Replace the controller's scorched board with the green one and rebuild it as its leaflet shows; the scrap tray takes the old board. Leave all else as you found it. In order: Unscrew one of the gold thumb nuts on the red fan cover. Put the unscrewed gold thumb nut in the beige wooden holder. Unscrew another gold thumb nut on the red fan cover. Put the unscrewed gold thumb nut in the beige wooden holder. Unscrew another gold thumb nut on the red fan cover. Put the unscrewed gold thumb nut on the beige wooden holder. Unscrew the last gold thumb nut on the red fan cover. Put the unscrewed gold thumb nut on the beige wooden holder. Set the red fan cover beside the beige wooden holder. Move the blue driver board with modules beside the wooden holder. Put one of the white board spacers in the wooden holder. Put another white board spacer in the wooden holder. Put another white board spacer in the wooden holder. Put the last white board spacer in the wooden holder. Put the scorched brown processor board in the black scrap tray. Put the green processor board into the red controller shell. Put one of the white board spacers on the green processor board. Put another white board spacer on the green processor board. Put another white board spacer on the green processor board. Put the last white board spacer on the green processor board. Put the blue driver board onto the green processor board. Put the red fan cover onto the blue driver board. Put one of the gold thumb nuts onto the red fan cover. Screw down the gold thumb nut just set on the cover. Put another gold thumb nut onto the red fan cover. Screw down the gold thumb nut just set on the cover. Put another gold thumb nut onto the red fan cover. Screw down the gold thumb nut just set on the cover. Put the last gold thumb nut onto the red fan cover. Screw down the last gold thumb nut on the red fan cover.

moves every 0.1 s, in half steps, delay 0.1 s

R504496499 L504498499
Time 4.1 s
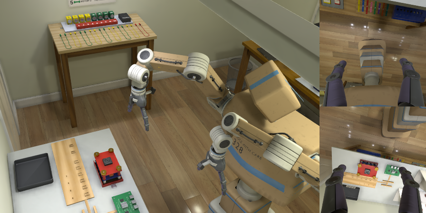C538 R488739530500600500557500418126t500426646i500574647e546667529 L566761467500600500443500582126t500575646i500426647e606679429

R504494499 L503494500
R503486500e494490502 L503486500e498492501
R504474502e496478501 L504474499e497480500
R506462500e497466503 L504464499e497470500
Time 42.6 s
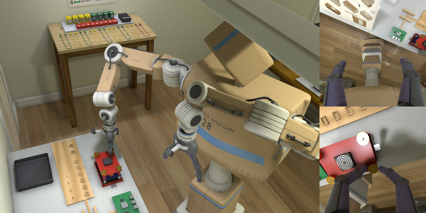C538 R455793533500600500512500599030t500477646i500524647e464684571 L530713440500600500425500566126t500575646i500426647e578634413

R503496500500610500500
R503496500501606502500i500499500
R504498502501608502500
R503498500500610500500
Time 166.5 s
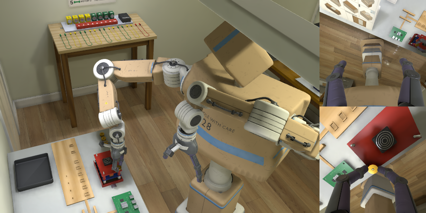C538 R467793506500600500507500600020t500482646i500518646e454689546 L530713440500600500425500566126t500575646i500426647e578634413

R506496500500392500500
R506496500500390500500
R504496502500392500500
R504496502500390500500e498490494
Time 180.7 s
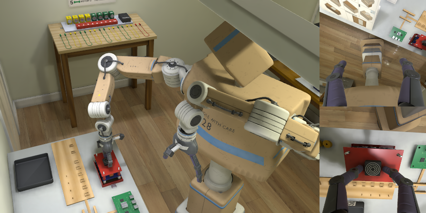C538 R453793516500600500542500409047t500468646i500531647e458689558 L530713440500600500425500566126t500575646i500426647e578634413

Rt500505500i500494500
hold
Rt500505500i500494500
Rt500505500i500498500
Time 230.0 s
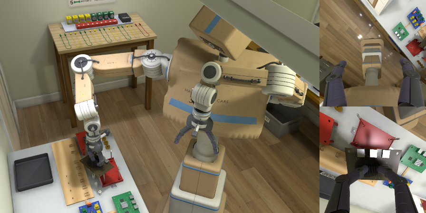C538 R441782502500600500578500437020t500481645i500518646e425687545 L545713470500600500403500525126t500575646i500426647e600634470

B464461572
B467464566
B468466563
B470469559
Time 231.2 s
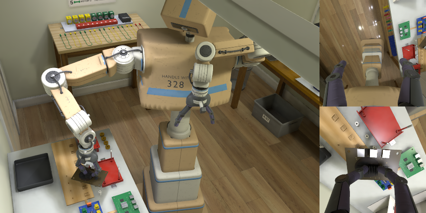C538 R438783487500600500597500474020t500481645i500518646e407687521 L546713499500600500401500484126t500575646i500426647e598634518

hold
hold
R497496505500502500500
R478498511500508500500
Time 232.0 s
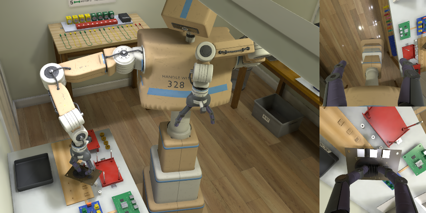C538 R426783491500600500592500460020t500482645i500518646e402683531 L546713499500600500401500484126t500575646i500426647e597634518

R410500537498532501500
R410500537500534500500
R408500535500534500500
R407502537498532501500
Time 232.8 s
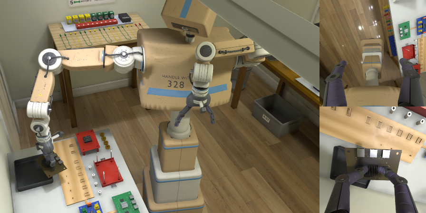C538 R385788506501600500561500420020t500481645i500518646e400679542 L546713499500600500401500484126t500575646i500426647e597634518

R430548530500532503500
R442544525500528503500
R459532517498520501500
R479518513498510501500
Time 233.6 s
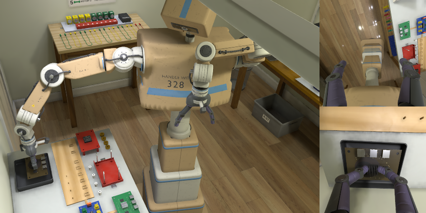C538 R368800512500600500539500408020t500481645i500518646e402688535 L546713499500600500401500484126t500575646i500426647e598634518

R501496502 L503498503
R501506502
R498524501501502502500
R498536501
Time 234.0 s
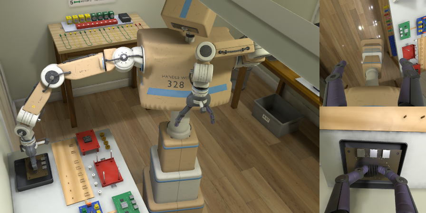C538 R368803512500600500539500408020t500481645i500518646e403691534 L546713499500600500401500484126t500575646i500426647e598634518

R498534501
R501528502
R503520503
R504510505
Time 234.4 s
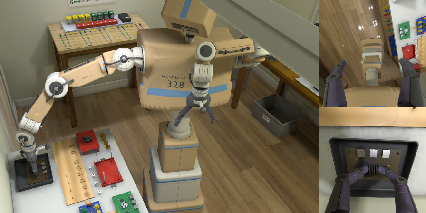C538 R367810512500600501539501408020t500481645i500518646e406699531 L546713499500600500401500484126t500575646i500426647e598634518

hold
R504498502
hold
hold
hold
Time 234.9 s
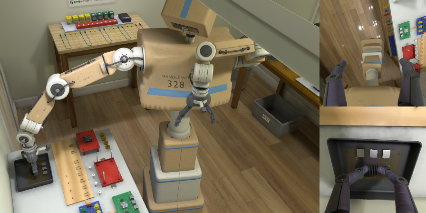C538 R367811512500600500538501408021t500481646i500518647e406699531 L546713499500600500401500484126t500575646i500426647e597634518

Rt500508498i500487496
Rt500501500i500499500
Rt500498500i500502500
Rt500496500i500504500
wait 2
Ri500503500
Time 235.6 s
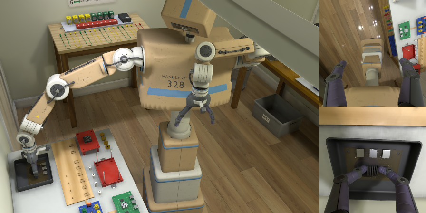C538 R367811512500600500539501408028t500477646i500522646e406699531 L546713499500600500401500484126t500575646i500426647e597634518

hold
R503484503
R501464502t500499500
R501450502
R503444503
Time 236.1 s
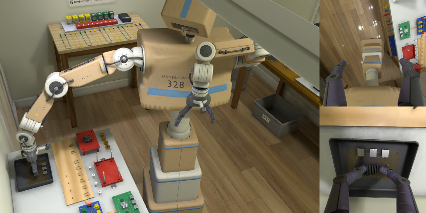C538 R367806512499600500539501408031t500476646i500524647e403693533 L546713499500600500401500484126t500575646i500426647e597634518

R513450502500498500500
R527464497500494500500
R547474490499490498500
R571476483500486497500
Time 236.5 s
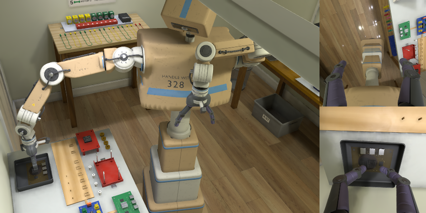C538 R371798511499600500542500409032t500476646i500524647e401684538 L546713499500600500401500484126t500575646i500426647e597634518

R586478480502484499500
R595476478500482500500
R599476477500480500500
R599476477502480499500
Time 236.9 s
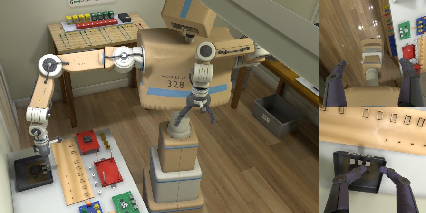C538 R390793506499600500553500415032t500476646i500524647e400679541 L546713499500600500401500484126t500575646i500426647e597634518

R596476476502480499500
R596476476502480499500
R599476477500480497500
R596476476499480498500
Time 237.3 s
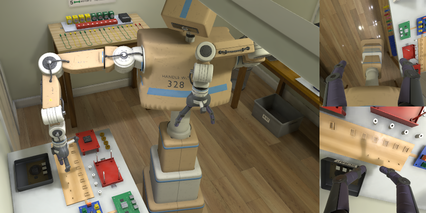C538 R411788500499600500566501424032t500476646i500524647e401681537 L546713499500600500401500484126t500575646i500426647e597634518

R599476477500480500500
R601476475502480499500e518520442
R596480476502480499500
R599482474500480500500
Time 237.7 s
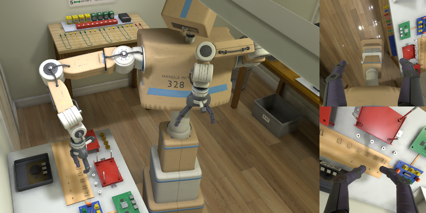C538 R433784494500600500576500435032t500476646i500524647e404685526 L546713499500600500401500484126t500575646i500426647e597634518

R601490478500482500500
R602494477500480500500
R602496477500480500500
R602498477502480499500e571510417
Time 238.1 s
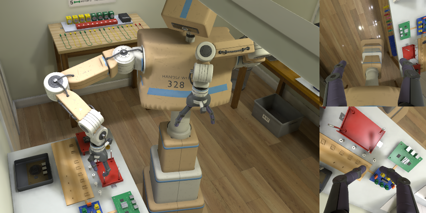C538 R454782488499600499585500448032t500476646i500524647e415691510 L546713499500600500401500484126t500575646i500426647e597634518

R602498477502480499500e579490414
R599496477500480500500e584488423
R596496476500480500500e591492434
R596496476500480500500e590496445
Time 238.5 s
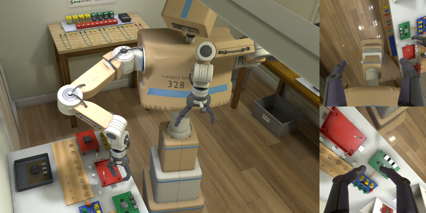C538 R476782482500600500592500462032t500476646i500524647e434689492 L546713499500600500401500484126t500575646i500426647e597634518

R589496480499482498500e583502459
R575496485499486498500e573492468
R552496489499490498500e552486478
R521496497
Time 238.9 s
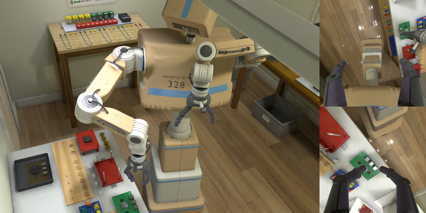C538 R494782478500600500596500473032t500476646i500524647e449687485 L546713499500600500401500484126t500575646i500426647e597634518

hold
hold
hold
B501501498
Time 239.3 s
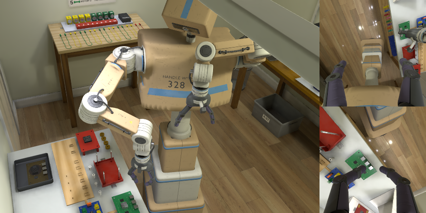C538 R495782477500600500597500474032t500476646i500524647e449687485 L546713499500600500401500484126t500575646i500426647e597634518

B505504491
B510509480
B516514470
B522518461
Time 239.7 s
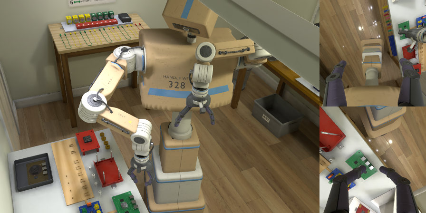C538 R494782477500600500595500470032t500476646i500524647e450687486 L546713496500600500401500488126t500575646i500426647e599634511

B526522452
B531525443
B536529435
B538531431
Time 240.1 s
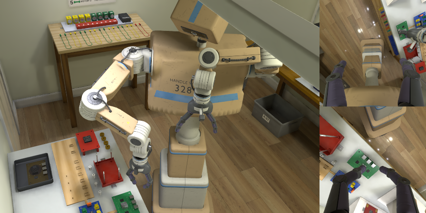C538 R492782474500600500589500455032t500476646i500524647e449687491 L547713485500600500400500504126t500575646i500426647e600634490

B541532427
B543533424
B543534422
B544535421
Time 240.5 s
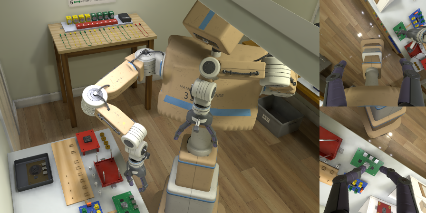C538 R488782471500600500577500436032t500476646i500524647e450687497 L543713469500600500404500527126t500575646i500426647e597634462

B543534423
B542532425
B540531428
B536529436
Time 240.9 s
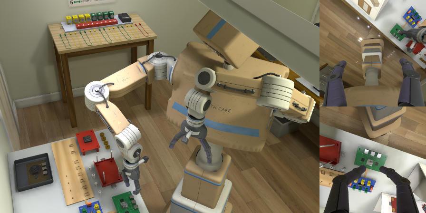C538 R483782468500600500560500420032t500476646i500524647e452687503 L537713454500600500412500548126t500575646i500426647e587634436

B532526442
B528523449
B523520457
B517514468
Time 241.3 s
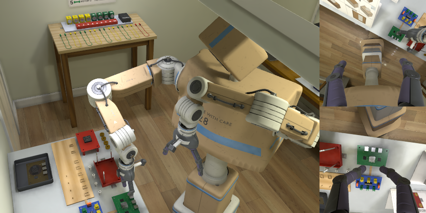C538 R479782468500600500546500411032t500476646i500524647e454687507 L530713444500600500422500562126t500575646i500426647e577634419

B512510478
B507506488
hold
hold
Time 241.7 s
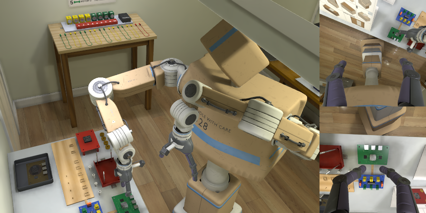C538 R478782467500600500540500409032t500476646i500524647e455687508 L527713441500600500426500567126t500575646i500426647e574634414

hold
R503524500
R504554499
R504574499
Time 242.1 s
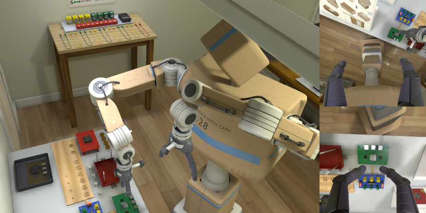C538 R478786468500600500540500409032t500476646i500524647e456691507 L527713441500600500426500567126t500575646i500426647e574634414

R503580500500498500500
R504572502
R504558502
R503542500
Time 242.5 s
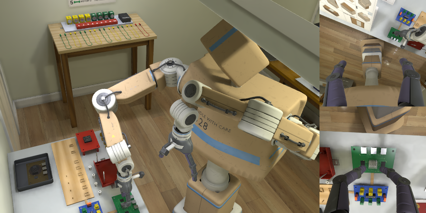C538 R478803468501600501541500409032t500476646i500524647e459701505 L527713441500600500426500567126t500575646i500426647e574634414

R503528500
R503512500
R503502500
hold
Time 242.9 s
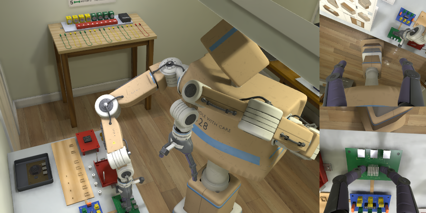C538 R478809468500600500541500409031t500476646i500524647e461704505 L527713441500600500426500567126t500575646i500426647e574634414

hold
Rt500504500i500495500
hold
Rt500505500i500495500
Rt500504500i500495500
